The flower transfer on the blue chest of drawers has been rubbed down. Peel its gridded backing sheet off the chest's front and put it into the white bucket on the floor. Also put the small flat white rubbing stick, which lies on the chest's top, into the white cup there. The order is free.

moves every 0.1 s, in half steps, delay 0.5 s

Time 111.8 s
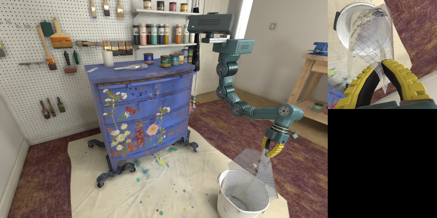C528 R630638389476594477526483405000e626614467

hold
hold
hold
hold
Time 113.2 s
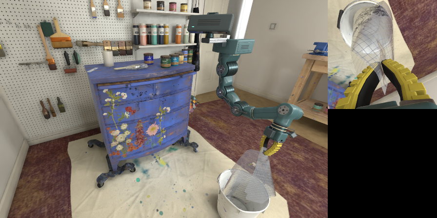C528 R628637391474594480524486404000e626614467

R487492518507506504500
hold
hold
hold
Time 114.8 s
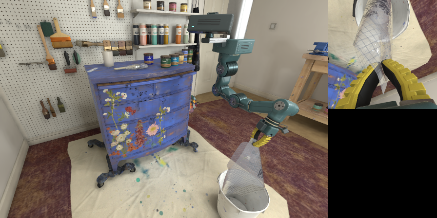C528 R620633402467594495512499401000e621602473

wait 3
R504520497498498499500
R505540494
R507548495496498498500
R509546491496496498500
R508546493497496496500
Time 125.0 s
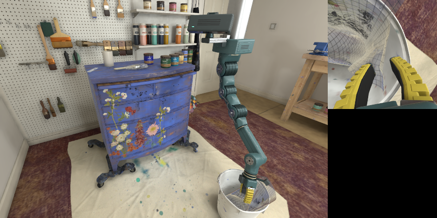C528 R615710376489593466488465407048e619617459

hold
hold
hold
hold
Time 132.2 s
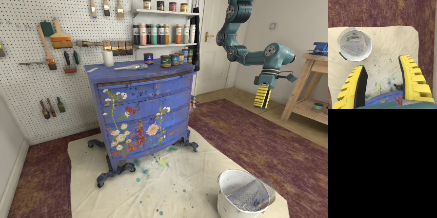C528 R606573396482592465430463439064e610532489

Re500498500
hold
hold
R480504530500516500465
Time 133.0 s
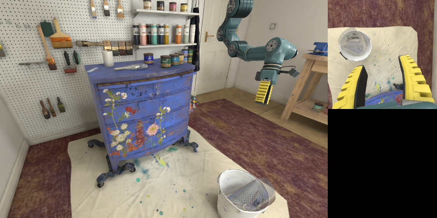C528 R606569396482592465430463439064e610526489

R454510575498538499500
R455510574498538499500
R456510572500538500500
R456512574500536500500
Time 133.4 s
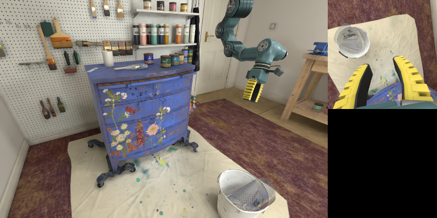C528 R597571410474591469417462460033e607527502

R454510575500536500500
R454510575498538499500
R456510572497538501500
R456512574500538500500
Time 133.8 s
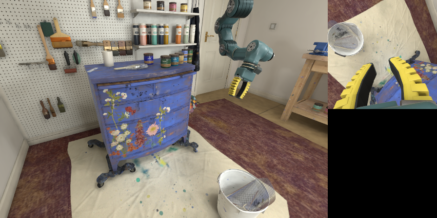C528 R587574426467591476408463485030e604527514

R456512574500538500500
R457510573498538499500
R456510574498538499500
R456510574500538500500
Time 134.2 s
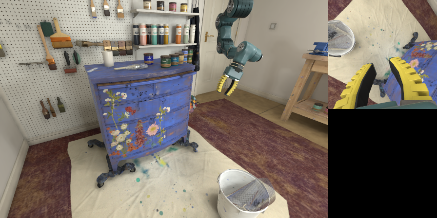C528 R579575441463591483407464509030e603525523

R457512573499536502500
R456510572499536502500
R455510574500538500500
R456510572498538499500
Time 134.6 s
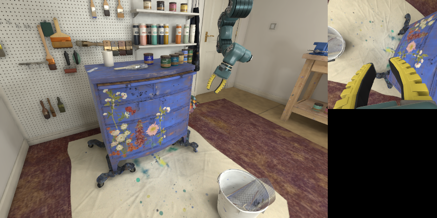C528 R569578457460592493413465535030e605526533

R457510573498538499500
R455510574499538502500
R455510574499536502500
R454510575500532500500
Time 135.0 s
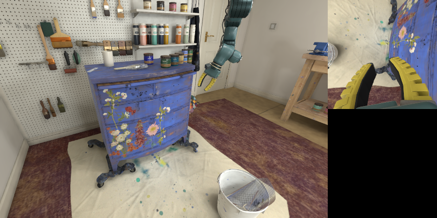C528 R560580473460592504426466558030e614526538

R454508575500526500500
R456502570502516501500
R462500564502506501500
R466500555
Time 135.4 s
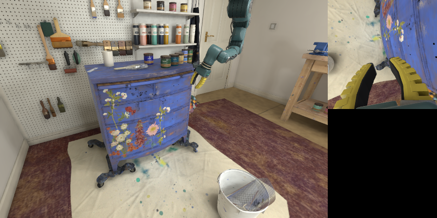C528 R550583490463592513446468577030e626527532

R471498546
R473498540
R472498542
R473498540
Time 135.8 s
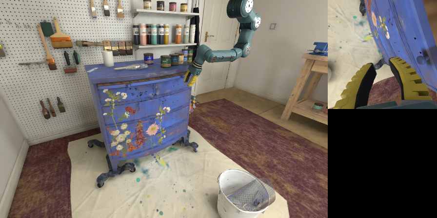C528 R540584507467593518459469586030e631530517

R475498537
R478498531
R482496527
R488496516
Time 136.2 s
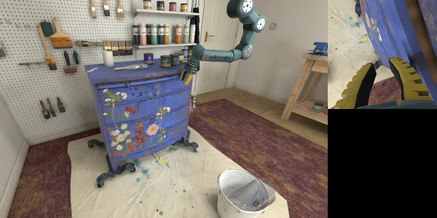C528 R536584515467593518459468585030e629532511

hold
hold
R504476488
R511454474
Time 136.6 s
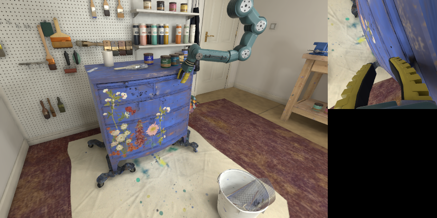C528 R531584523466592518459468585030e625533506

R519444467500500500500
R520438472498502499500
R518420487497504501500
R515404501496506503500
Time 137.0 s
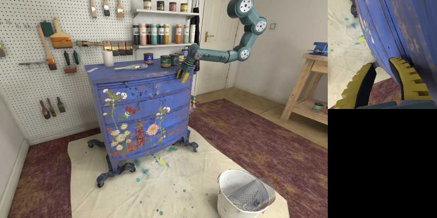C528 R531584523467592519459468585030e624533506

R514396507496508503500
R513394511497508501500
R509396513497510501500
R502398519496510503500
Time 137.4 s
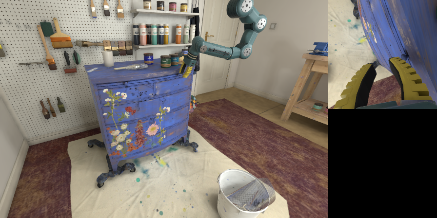C528 R535570517466592519460468586030e628531509

R479412534496510503500
R453430550496510503500
R432456560497508501500e393492487
R423478565497508501500
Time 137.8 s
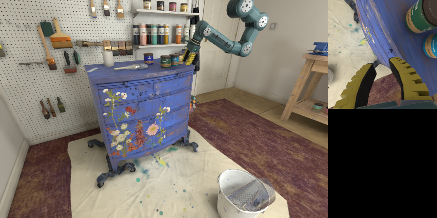C528 R538545519465592519467469589030e625527508

R418490567496508503500
R416496566498506504500
R416498566500506504500
R415496567500508504500
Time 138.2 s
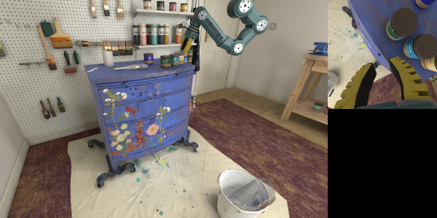C528 R532531527464592518474471592030e612525504

R415496567498508504500
R413498567498506504500
R414498565498506504500
R421498561500506504500
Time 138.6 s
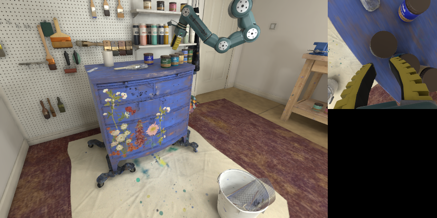C528 R515529542465592518479474594030e591521506

R450498538501504503500
hold
R497504496
hold
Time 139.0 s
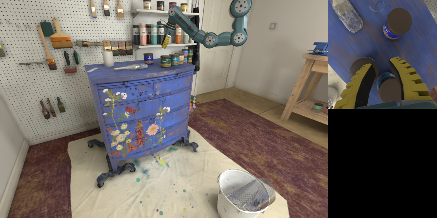C528 R494528559464592518485476596030e570513515

R498500499
B504500500
B512500500
B521500500
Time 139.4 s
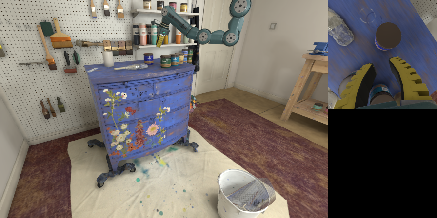C528 R488528563464591518487475596030e565510518

B530500500
B538500500
B546500499
R498500499 B552499499
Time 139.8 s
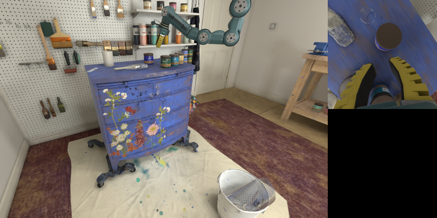C528 R486528562464591519487475596030e563510517

B558499500
B562500500
B566500499
B568499499
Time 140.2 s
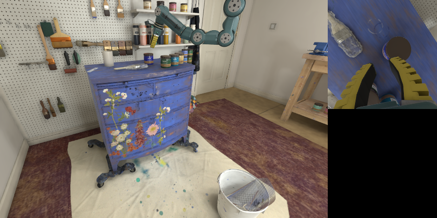C528 R475528556464591519487475596030e554510511

B570499499
B570500500
B569500500
B567500500
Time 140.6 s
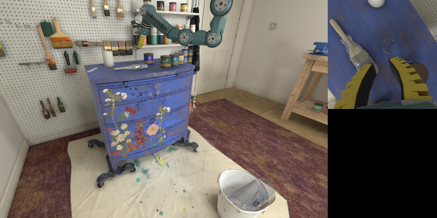C528 R453528543464591519487475596030e533511499

B563500499
B559499499
B554499499
B548500500
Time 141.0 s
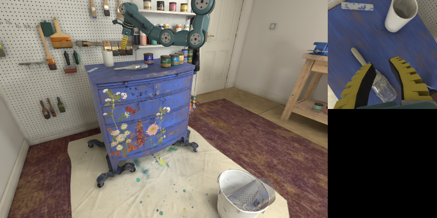C528 R426528528464591519487475596030e506511484

B541501500
B534500500
B526499500
B517500500
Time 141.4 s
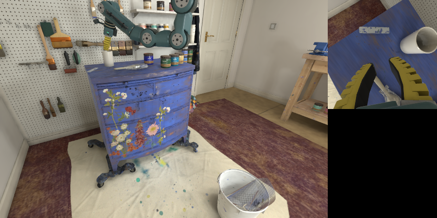C528 R403528515464591519487475596030e482510470

B508501500
hold
hold
hold
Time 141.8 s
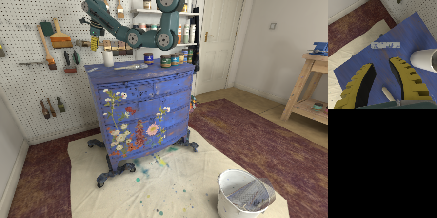C528 R387528506464591519487475596030e464510460

hold
R499504524491508500500
R498506548482516500500
R497506561478518500500
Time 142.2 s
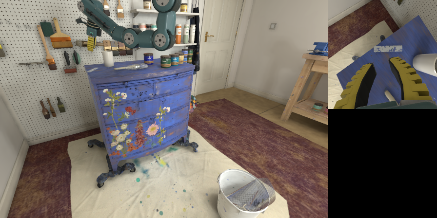C528 R385528505464591519487475596030e462510458

R498508559478518500500
R498508559478518500500
R498506555479516501500
R499504533488510501500
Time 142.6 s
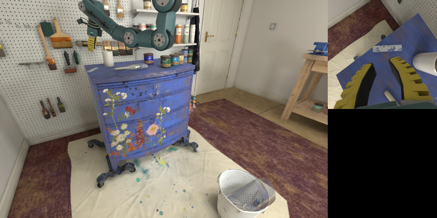C528 R385529508465592516491479597030e461510460

hold
hold
hold
R488532501500500500500
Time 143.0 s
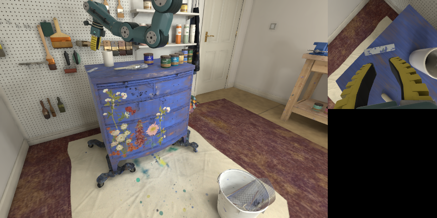C528 R384531521466594505504497600030e457504470

R477564502
R473578500
R472576502
R472574502
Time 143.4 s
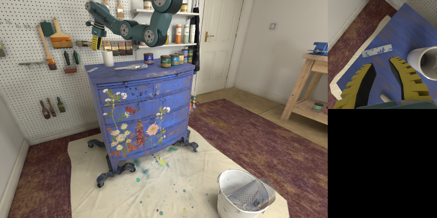C528 R385531524466594503507500600030e456502473

R472566502
R470558503
R472554502
R481540502
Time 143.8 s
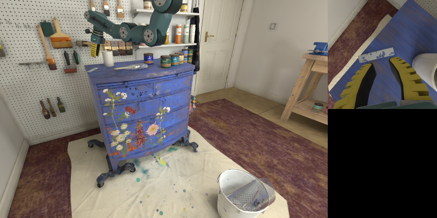C528 R379546524466594502507500600030e454505473

R494530499
R500526500
R503524499
R515524487499496497500
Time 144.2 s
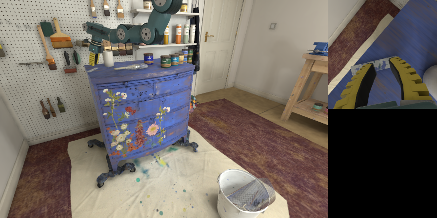C528 R374558524466594502507500600030e451506474

R529524474499492497500
R540524460498490495500
R547524454498490495500
R547524454496490494500
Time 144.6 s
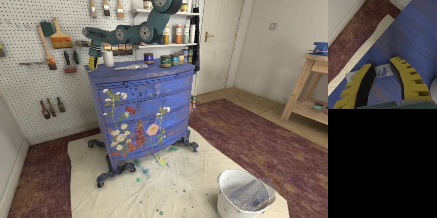C528 R372563525465594503507500600031e449507474

R548524452497488492500
R548524452497488492500
R548524452496488494500
R548524452496488494500
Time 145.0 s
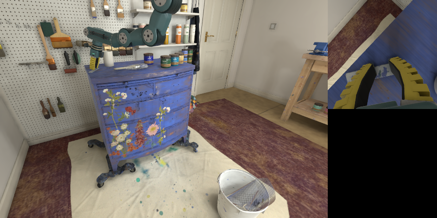C528 R376563520465594502502499600030e453511472

R548524452497488492500
R548524452497488492500
R546524452497490492500
R549524451496490494500
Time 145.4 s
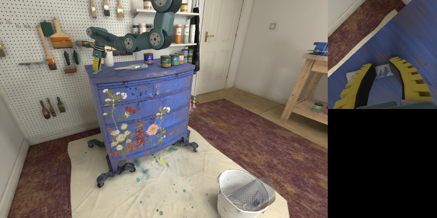C528 R384563512467594500494498600029e461516466

R549524451496488494500
R548524452497488492500
R545524455497490492500
R534524468496492494500
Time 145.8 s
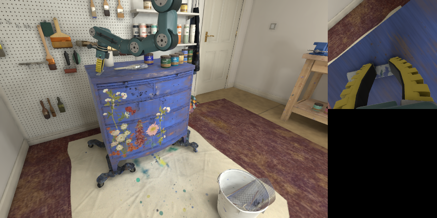C528 R392563503469595498486498599029e468521461

hold
hold
hold
R512522475
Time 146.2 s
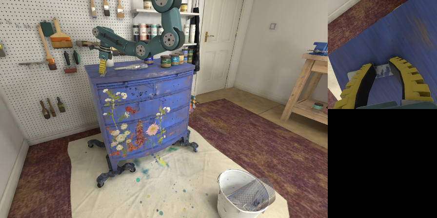C528 R400563495471596496479498598029e476524456

R517522457
R519524449
R518524451
R518524451
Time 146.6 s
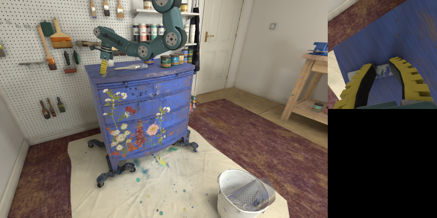C528 R402563493472596495476498597029e479524455

R518520451
R515508465
R510492480499500497500
R504480487513502500500
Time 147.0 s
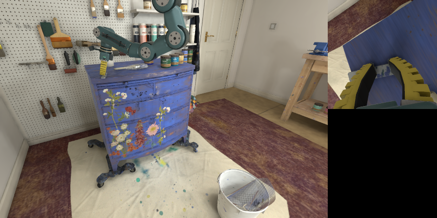C528 R403563485472596495476498597029e483525451

R503470486529506501500
R505474480535506502500
R505478480537506503500
R507488477537506503500
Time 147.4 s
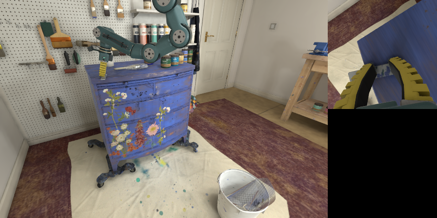C528 R406563479473596495476499597030e486526449

R506496474537506503500
R507502472538506503500
R508506470538506503500
R509508469537504503500
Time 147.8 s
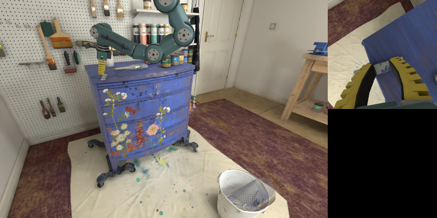C528 R407557475472594519480475595030e490527445

R508508470537504503500
R508508470537506503500
R509506469537506503500
R508506470537506503500
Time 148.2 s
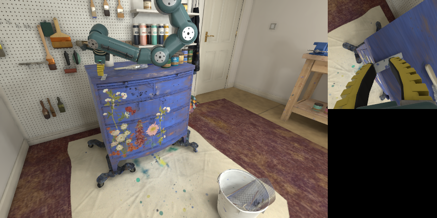C528 R408557469472584546485449585030e495530443

R509508473536506504500
R507510477537506503500
R505512485537506503500e483502485
R503514495537506503500
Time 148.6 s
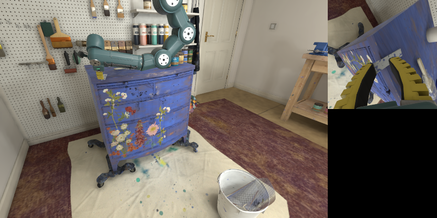C528 R410558463472570566489430570030e496532442

R501518503537506503500
R500520509537506503500
R497518514535504502500
R495518524529504501500
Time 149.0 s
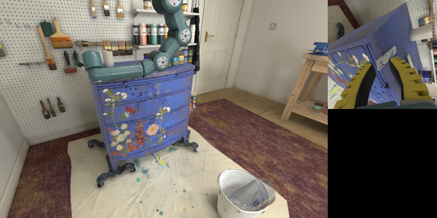C528 R412560457474548584493413548030e494534439

R494514530521504502500
R492506534
R495502533
R497500521
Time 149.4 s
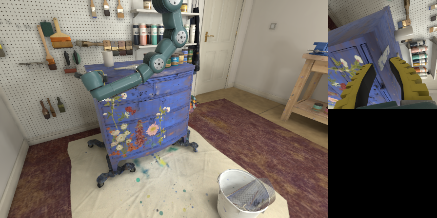C528 R412564458478520596497402519030e488536435

hold
hold
hold
R502500501500500500469
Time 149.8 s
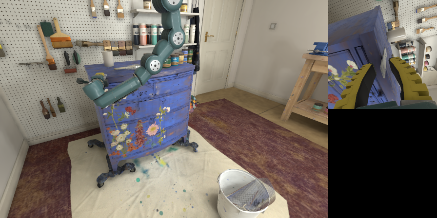C528 R410566464480510597498401510030e485537436

hold
hold
hold
hold
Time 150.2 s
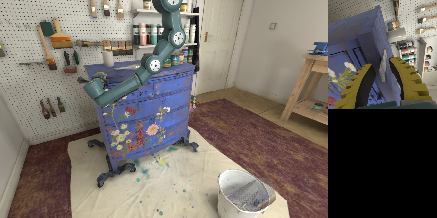C528 R410566466480510597498401510030e486537436

hold
R500496500
R500470500498498499500
R499442502495496497500
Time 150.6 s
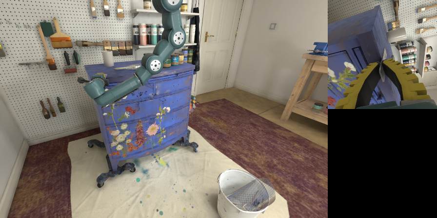C528 R410566466480510597498401510002e486537437

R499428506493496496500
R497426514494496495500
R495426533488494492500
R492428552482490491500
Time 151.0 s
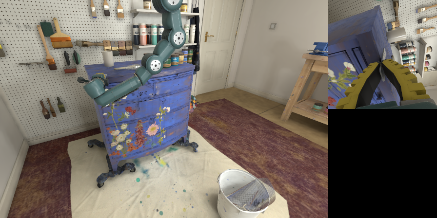C528 R410565466480510597498401510000e486537437

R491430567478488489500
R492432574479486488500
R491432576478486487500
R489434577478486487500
